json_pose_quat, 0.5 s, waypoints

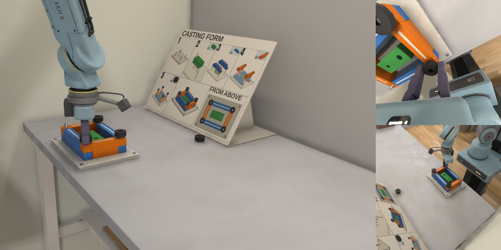R 399 -20 69, 0 0 -100, -39 -92 0, 28. Camera 87 -837 390, 57 76 -31, 81 -59 4
{"arm": {"position": [0.399, -0.020, 0.069], "rotation": [0.000, -0.980, 0.198, 0.002], "gripper": 0.028}}

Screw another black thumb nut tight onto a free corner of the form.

{"arm": {"position": [0.391, -0.008, 0.069], "rotation": [0.001, -0.723, 0.690, 0.001], "gripper": 0.000}}
